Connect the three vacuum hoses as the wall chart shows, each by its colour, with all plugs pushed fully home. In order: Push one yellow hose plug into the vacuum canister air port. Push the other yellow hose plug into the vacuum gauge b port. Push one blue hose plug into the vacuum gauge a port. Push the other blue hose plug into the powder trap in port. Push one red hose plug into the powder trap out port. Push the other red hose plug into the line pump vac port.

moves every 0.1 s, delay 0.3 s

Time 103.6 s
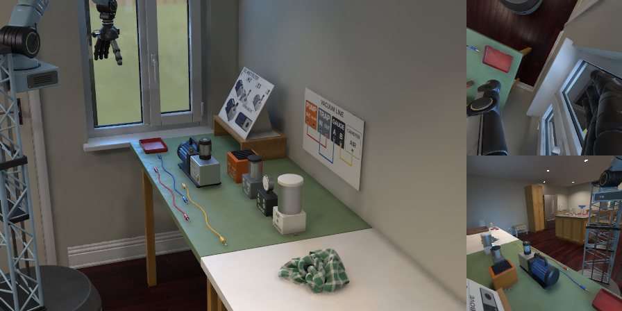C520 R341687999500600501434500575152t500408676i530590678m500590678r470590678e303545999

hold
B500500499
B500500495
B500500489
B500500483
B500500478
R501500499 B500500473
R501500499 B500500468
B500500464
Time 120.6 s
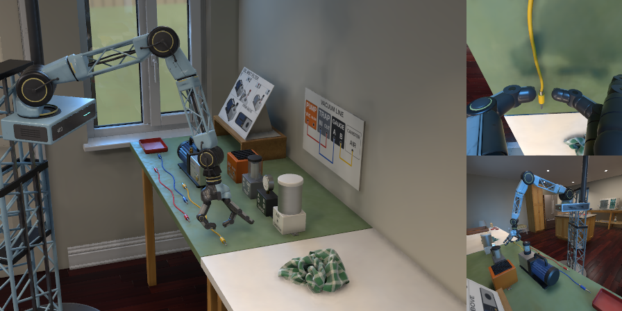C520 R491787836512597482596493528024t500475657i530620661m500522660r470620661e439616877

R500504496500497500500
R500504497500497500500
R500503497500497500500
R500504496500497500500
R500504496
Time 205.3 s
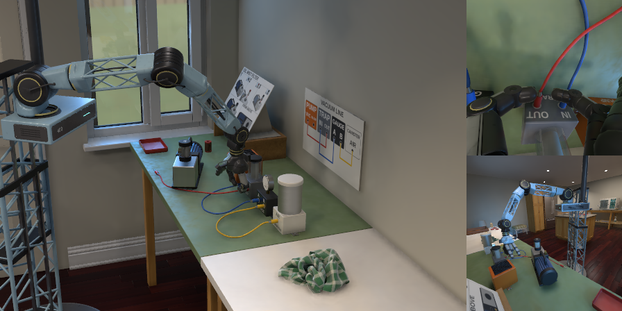C520 R507781922503598520450484585026t500474658i530625657m500524660r470622660e443632854

R446473502500482500500
R444478505500482500500
R443481508500483500500
R443485512500483500500
R443488515500482500500
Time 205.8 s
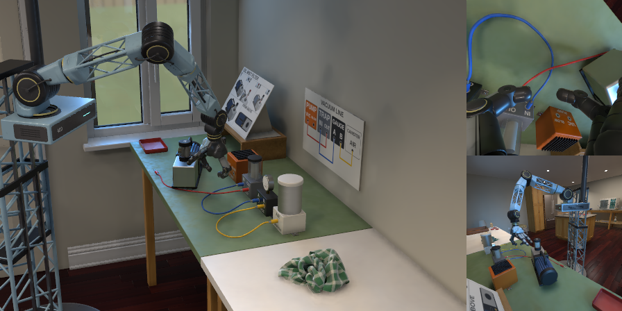C520 R481763920500598520424487564040t500467658i530625657m500531660r470622660e435608846

R443492518501482500500
R444495521501482500500
R445499525501482499500
R446502528501482499500
R449506531501482500500e499498539
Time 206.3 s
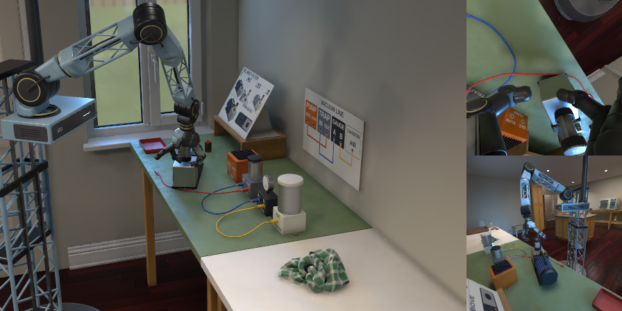C520 R451756926496598519407489536040t500467658i530625657m500531660r470622660e429593852

R453509534500482500500e500504543
R458513538501482499500e500509548
R462516543501482499500e501514549
R468520546501482500500e504523546
R477523548501483500500e507531541
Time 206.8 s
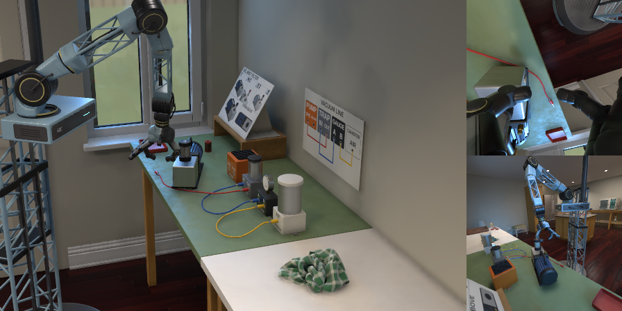C520 R423758942491598518400491502040t500467658i530625657m500531660r470622660e427589874

R488527549502484499500e511540532
R497530549502486499500e513546526
R506534544501492500500e511547524
R513534537501497500500e508544521
R512530525e505534515
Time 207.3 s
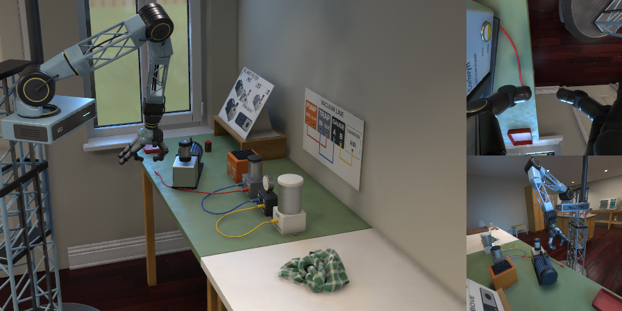C520 R408770968487598517405492469040t500467658i530625657m500531660r470622660e430604897

R509523513e503524510
R505516505e501514507
R503509502e499506506
R501504500e498500505
Re499499502
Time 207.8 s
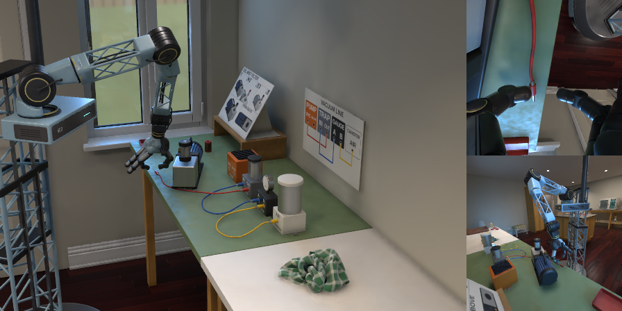C520 R412786985485598516408492462040t500467658i530625657m500531660r470622660e434626906

hold
hold
hold
hold
R505504500500496499500t500505500m500497500r500503497
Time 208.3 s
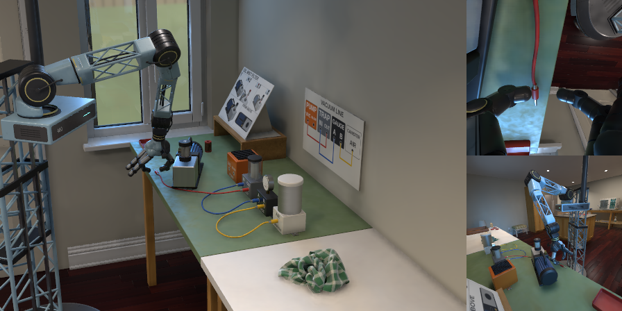C520 R413789985485598517408493462040t500467658i530625657m500531660r470622660e434628908

R509509501501493498500t500504500m500498500
R506511503501495499500t500507498i500496504m500492497r500501499
R500510504t500503500i500500501m500498500r500504497
R498507504t500503501m500496501
R498505503t500502501i500501499m500497502
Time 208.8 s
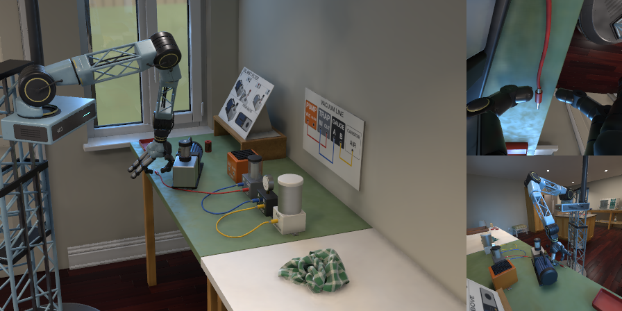C520 R415792986486598516410494456035t500470657i530625657m500529660r470621660e435630907

R500503502t500503501i500501499m500496501
R502501501t500503500m500495500
R503500501t500504500m500495500
R503500501t500504500m500495500
R502500501m500495500
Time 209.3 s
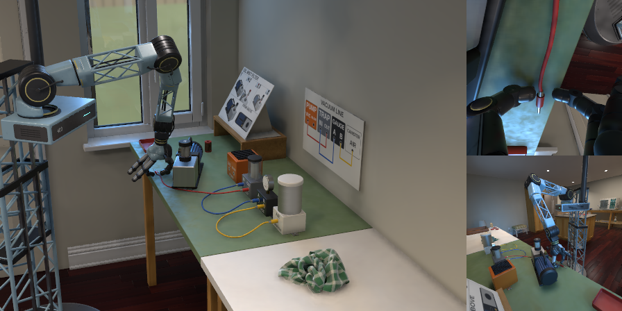C520 R415795987486598516411494456024t500475658i530623659m500522660r470624657e435634908

Rt500504500m500495500
Rt500504500m500495500
Rt500504500m500495500
Rt500504500m500495500
Rt500504500m500495500
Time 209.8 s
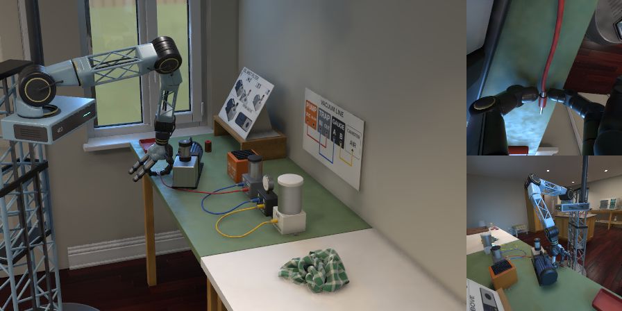C520 R416795988486598516411494456012t500480658i530623659m500515660r470625657e435635908

Rt500505500m500495500
R500499500t500503497i500501499m500494496r500498502
R500497500t500509494i500497502m500485491r500493506
R500494500t500511493i500493506m500482489
R500489500t500508496i500491507m500488494r500492506
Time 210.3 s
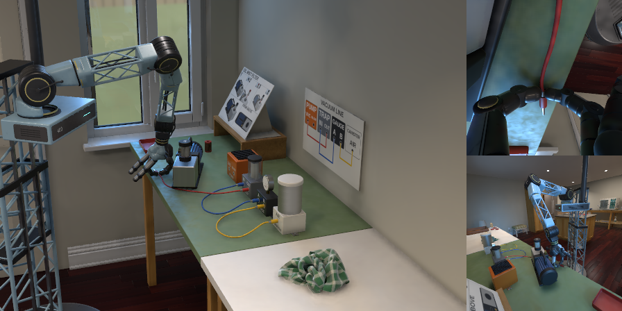C520 R416795988486598516411494456003t500484659i530623659m500510661r470625657e435635908

R500484499t500505498i500494505m500493497r500492506
R499483499t500504498i500498502m500495497r500492506
R499484500i500501499m500494497r500493505
R500491500i500502498r500497502
R500497500
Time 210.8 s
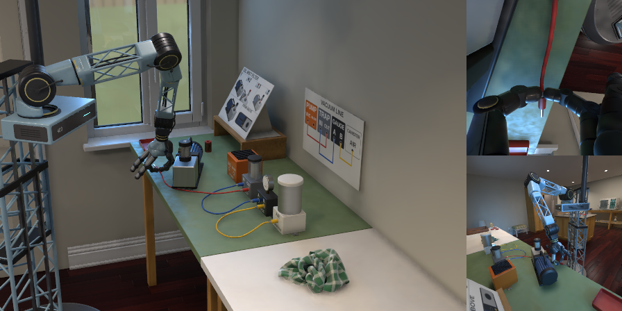C520 R416789988486598516411495456001t500484658i530613667m500509661r470614666e435631907

Ri500499501
Ri500497502
R499499499i500498501
R496497494499501500500i500501499
R493494487499502500500i500499500e497487499
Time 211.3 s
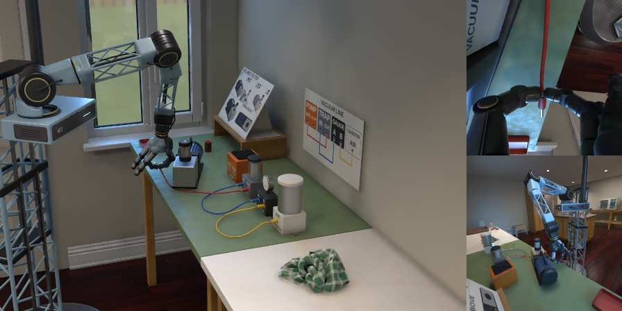C520 R416786988486598516411494456001t500484658i530614666m500509661r470609669e435628905

R489490474498504499500e495476497
R487487460497506499500e492467496
R488485452498507500500e491463492
R490486449498509502500r500501499e491465488
R494487448498510502500i500502499r500502498e492467485
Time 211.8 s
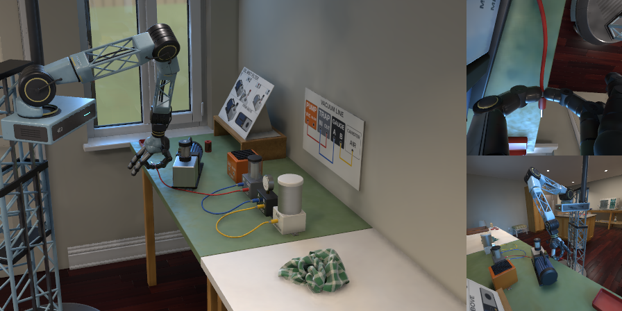C520 R412783979487598515408494460001t500484658i530610668m500509661r470609669e434622905

R496487447499511502500r500503498
R501487447499513503500i500503498r500503498
R506487448499514504500i500503498r500503498
R514488450499515505500e508489447
R520490454499516505500r500502499e509494439
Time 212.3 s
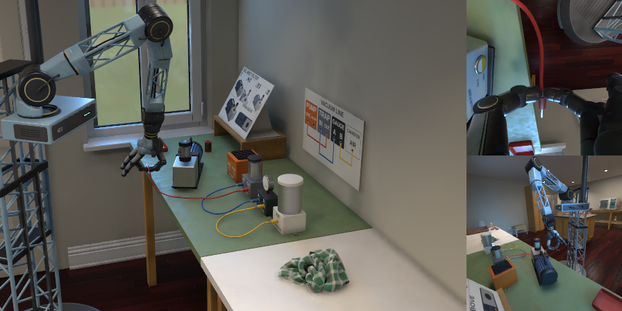C520 R409775951488598515403492478001t500484658i530612667m500509661r470612667e428602900

R522491463500516505500i500501499e509502436
R523493471500514505500e508506438
R524494476500513505500r500501499e506507444
R529494477501515506500e503509445
R535493476502518507500i500499501r500500499e500510445
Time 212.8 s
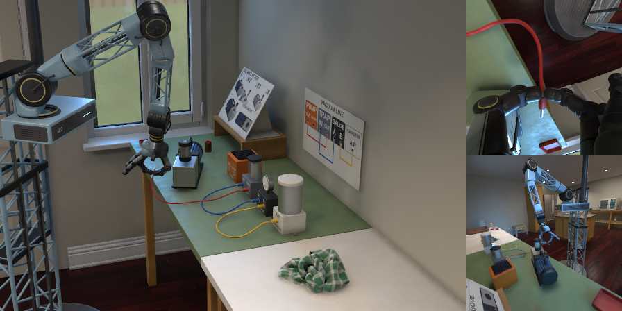C520 R418769928485597519402483507001t500484658i530614665m500509661r470615665e430595874

R541494478502520507500i500497502r500498502e500515445
R544495482503522508500r500497502e500521445
R545496487505523508500i500499501e499525447
R544497492506523508500r500501499e498526453
R542498497506523508500i500501499r500501499
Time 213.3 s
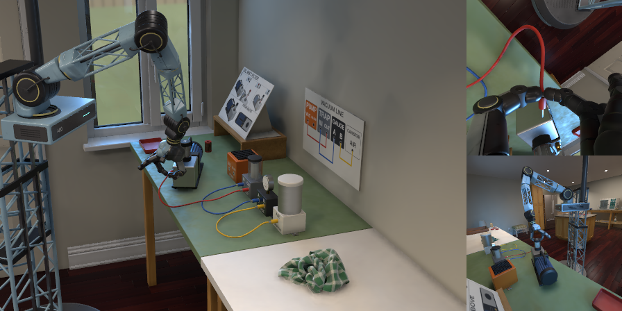C520 R436766916481594527412471538001t500484658i530613666m500509661r470615665e431600844

R542500504507523508500i500501499r500502499
R544501511508522507500i500502499r500501499
R545502518509521506500i500502499
R543503527509520505500
R537505535508519504500
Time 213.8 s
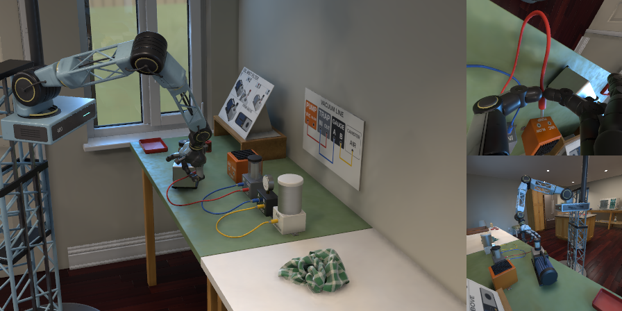C520 R460764914482587545442453566001t500484658i530613666m500509661r470615665e431614822

R530506542508516504500
R524506547506512503500
R517507550504508502500
R509508554502504502500
R502510555500501503500
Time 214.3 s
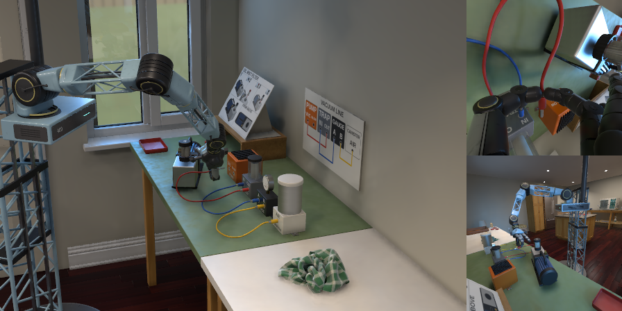C520 R481766932491578562472438573001t500484658i530615665m500509661r470615665e435633820

R497511554498500505500
R493514552498499506500
R491517549498498507500
R491521541497498507500
R493521532497499506500i500499500r500499501e503519542
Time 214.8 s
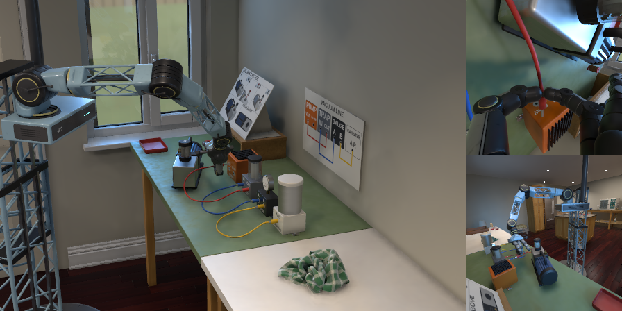C520 R484771961487576563481436574001t500484658i530615665m500509661r470615665e443642842

R495518522498499505500i500498501r500498502e501517531
R497512513499499503500i500497502r500497502
R499508506i500497502r500496502
Ri500497502r500497502
hold
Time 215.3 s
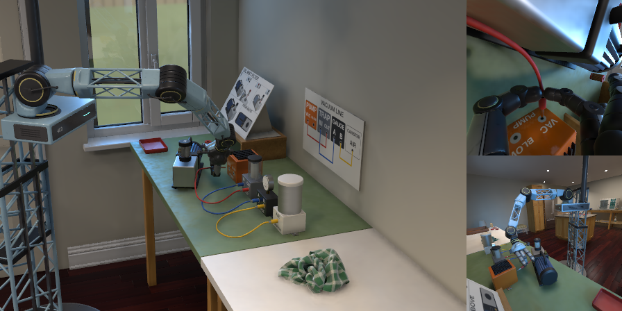C520 R480781979476577559486437576001t500484658i530613666m500509661r470614666e445653865

R499499499
hold
R500500500500500499500
R502502501501500496500
R503502501502501495500
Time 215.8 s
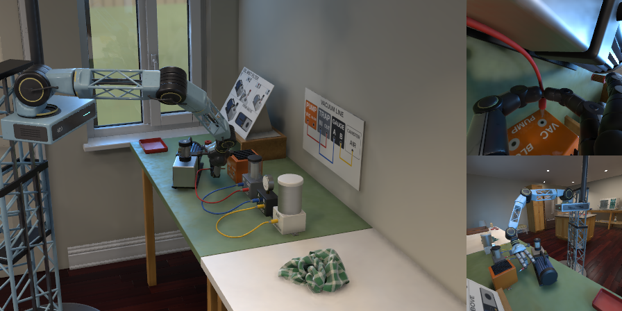C520 R480783980476577559486437576001t500484658i530610668m500509661r470611668e445655868

R503502500502501495500
R504502500501500495500
R503502501501500496500
R503501502
R503500501501501499500
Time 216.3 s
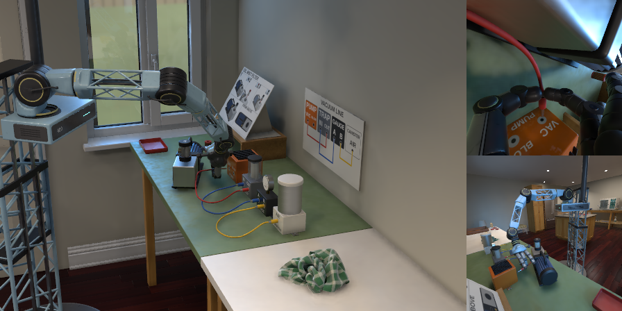C520 R481784980481577561482436575001t500484658i530610668m500509661r470610668e445655866

R504500502501501498500
R504501501501500497500
R504502501
R504502501501500497500
R504501502501500496500
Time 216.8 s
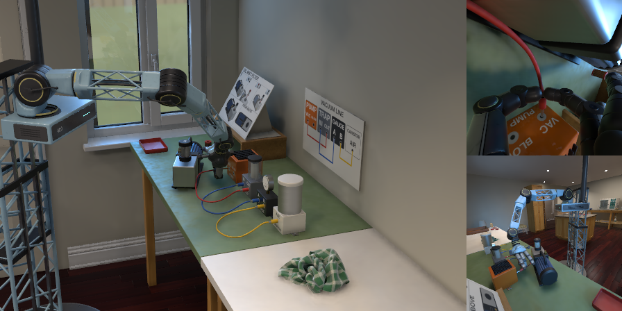C520 R484784981485577562480436574001t500484658i530610668m500509661r470610668e445656865

R504500502502499495500
R504500501502499495500
R505500501501499496500
R505498501501498496500
R506498502502498496500i500499501r500499500
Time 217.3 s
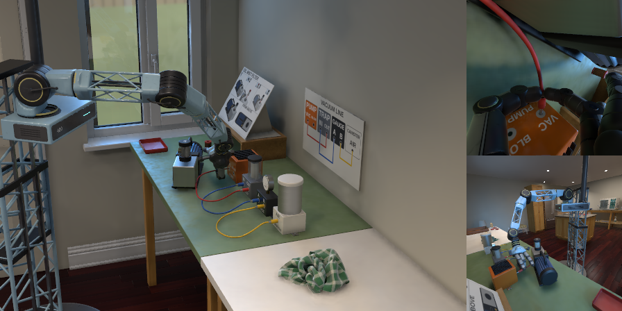C520 R486785982490576564474436572001t500484658i530610668m500509661r470610668e445658864

R508498502502499496500
R509498502502499496500m500493496
R507498502501499497500t500506497m500492496
R509497502m500492495
R510497503t500507496m500491495
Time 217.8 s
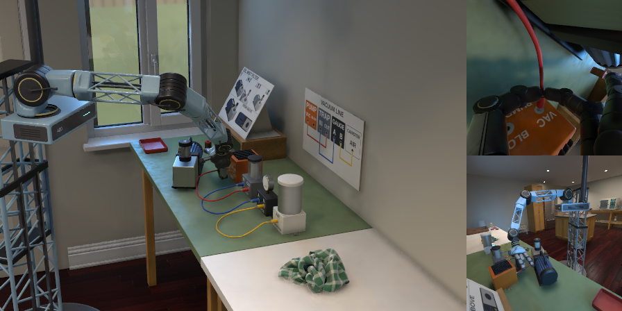C520 R488785983492575565468436570001t500484659i530610668m500508661r470609668e445660863

R512497503r500500501
R513497503t500508496i500499500m500490494r500499501
R513497503t500508495i500498501m500489493
R510497503t500509495i500498501m500488493r500497501
hold
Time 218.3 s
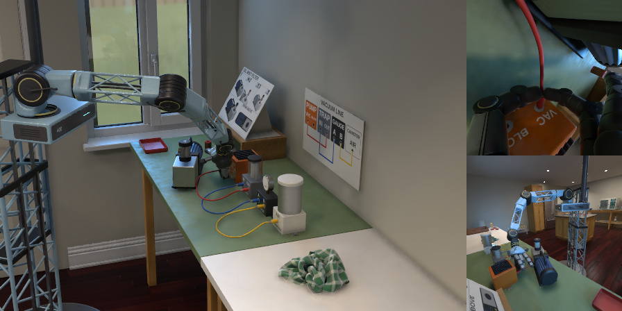C520 R490785983493575566467436569001t500484659i530609669m500508660r470610668e445661863

R507497501t500510494i500497502m500487492r500497502
R505498501
R502498500t500511494i500496502m500485491r500497502
R500498499i500496502r500496502
R498499498t500512493i500496502m500484490r500496502
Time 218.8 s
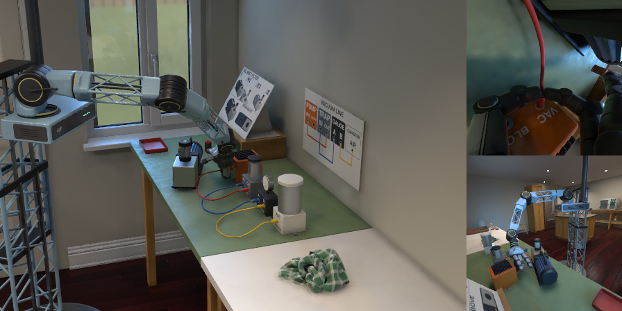C520 R491785984493575566467436569000t500484659i530606670m500508660r470606670e445662864

Ri500497502m500483489r500496502
Rt500513492i500497502m500482488r500497502
Ri500497502m500481488r500497502
Rt500514491i500496502m500481487r500496502
hold
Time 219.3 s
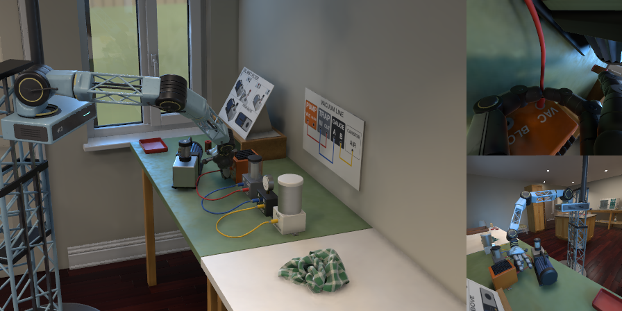C520 R491785984494575566466436569000t500484659i530601673m500508661r470601673e445661863

Rt500511493i500504498m500486490r500504498
R499499499t500507496i500517490m500494495r500517490
R499495496t500501499i500521486m500505499r500521487
R498488493t500496499i500520486m500510499r500518487
R494472487t500495499i500513490m500511500r500513490
R491459484t500495499i500507494m500507501
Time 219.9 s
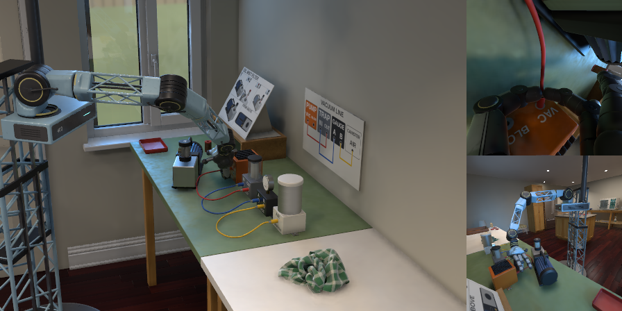C520 R491785984494575566466436569000t500484659i530604672m500508661r470603672e445661863

R488454484498500498500t500498499m500502500
R484455487496500496500i500503497r500501499
R482458490495501495500i500503497
R482463492495501494500
R482467492495501493500
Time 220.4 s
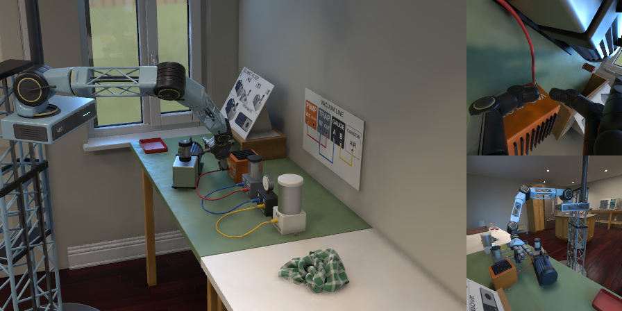C520 R487770977495576565465437570015t500480658i530621660m500518660r470624657e445644856

R481469493495501493500
R479471495494501492500i500503497
R478474495493502492500
R477475496493502492500
R477478496493502492500i500503497
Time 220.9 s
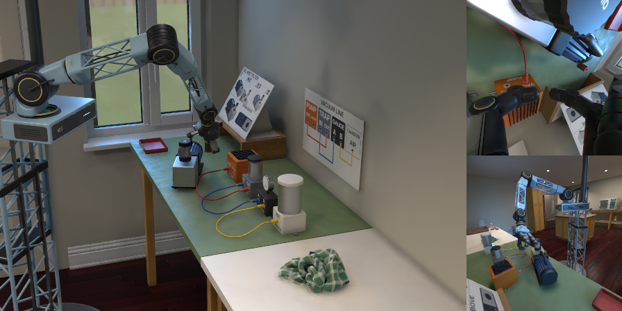C520 R478750972507581558460448576015t500480657i530621661m500518660r470625657e438611860

R476481496494503492500
R475483497494503491500i500503497e460457550
R475484497493503491500i500506494e457462551
R475488497493504491500e459470550
R475493498494504492500e462477547
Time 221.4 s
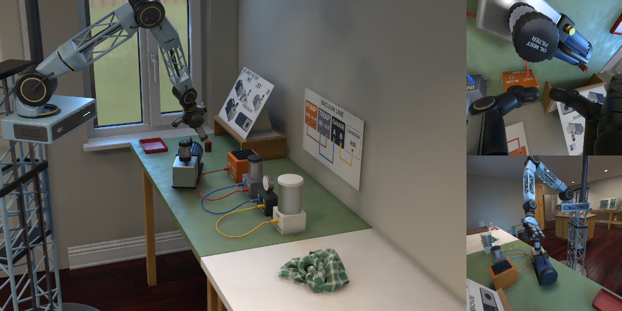C520 R466737969522584549457463583015t500480657i530618662m500518660r470625657e422582880

R475496498494504492500e463483545
R475496498494504491500e464486542
R469501498493505490500e468493543
R462510498492506489500e476503544
R458521498492506490500e487515544
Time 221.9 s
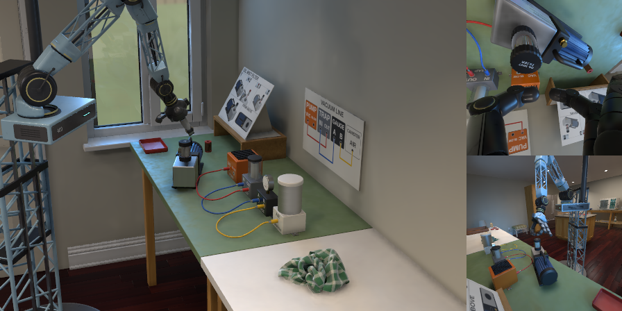C520 R453732968538584539458478588015t500480657i530619662m500518660r470625657e402568902

R460534497494505492500i500503497e500528543
R465544497e510540541
R473552497499501498500i500506495e519549536
R481554497e520553534
R490555497i500508493e518554530
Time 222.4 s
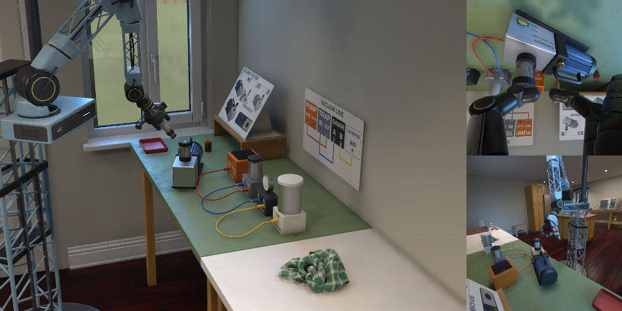C520 R434739966555579525465495593015t500480657i530619662m500518660r470625657e393572923

R496551498i500503497e517552523
R501543498e517544513
R505532498e515533506
R505520498
R503510498
